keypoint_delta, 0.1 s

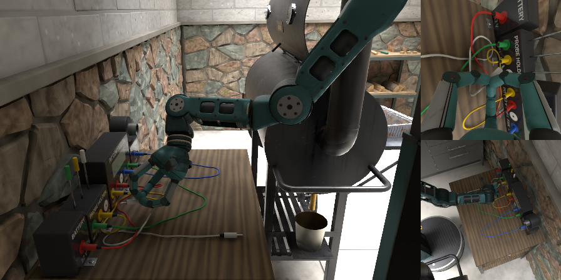R -176 416 660, -65 68 -34, -71 -38 60, 0, tips 0 -10 137, 4 3 134, -9 5 138. Base. Camera 1354, -1 37 93, 100 2 0

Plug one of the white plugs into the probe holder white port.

R486504484498515535493508560t500519484i482489482m524486475 B500500500
